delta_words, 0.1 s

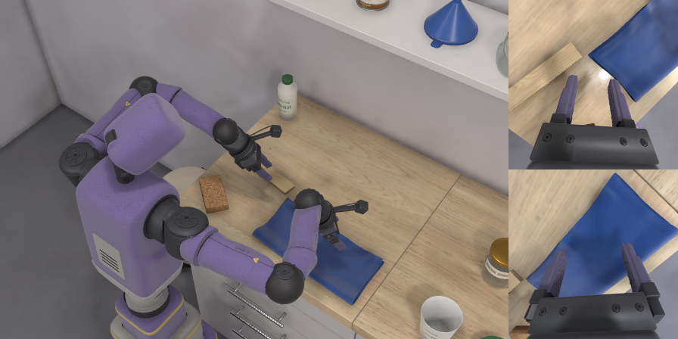R 158 1322 921, 42 89 16, 16 10 -98, 68. L -12 1307 1113, 56 83 -2, 0 -3 -100, 37. Camera 1438, -3 76 65, 100 3 0

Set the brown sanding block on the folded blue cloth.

R left 49 up 6 away 33 tipaway 2 cw 12 tipleft 5 L left 21 up 22 away 46 ccw 9 tipleft 3
